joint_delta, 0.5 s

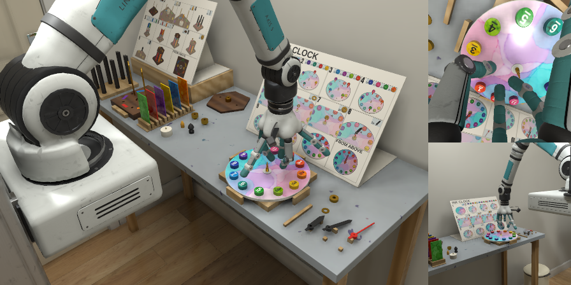R joints -2 46 107 0 28 -67, 564 20 85, 0 0 -100, 36 93 0, 28, tips 0 -21 146, 110 -35 132, 13 18 146, -13 18 146, -113 -37 129. Torso joints 812. Base. Camera -62 -584 721, 48 68 -55, 79 -61 -7

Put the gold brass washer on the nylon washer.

R631524462502513021501t500500500i504498496m500500500r500500500l500500501 B500500500
